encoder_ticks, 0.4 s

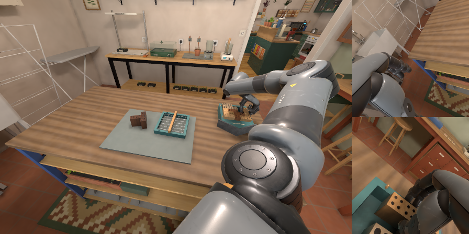R joints 64 108 -104 77 88 -79 125, 274 -776 75, -1 3 -100, -79 -62 -1, 35, tips 17 21 124, 26 73 125, 6 73 125, -14 43 57. L joints 44 70 -9 125 68 -101 48, 535 283 307, 0 0 -100, -100 0 0, 96, tips 17 13 122, 29 -106 123, 6 -107 125, -18 -107 121. Torso joints 633. Base. Head -42 40. Camera 112 -36 540, 56 -52 -64, -67 -74 1
2781,3272,863,2922,3047,1153,3469,35,17,21,124,26,73,125,6,73,125,-14,43,57,2549,2844,1940,3473,2822,896,2589,96,17,13,122,29,-106,123,6,-107,125,-18,-107,121,633,0,0,2048,1568,2508

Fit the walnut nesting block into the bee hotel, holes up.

2813,3312,909,2965,3020,1080,3468,52,17,10,124,27,83,125,6,83,125,-13,41,66,2550,2844,1939,3472,2821,896,2588,96,17,13,122,29,-106,123,6,-107,125,-18,-107,121,633,0,0,2048,1569,2508
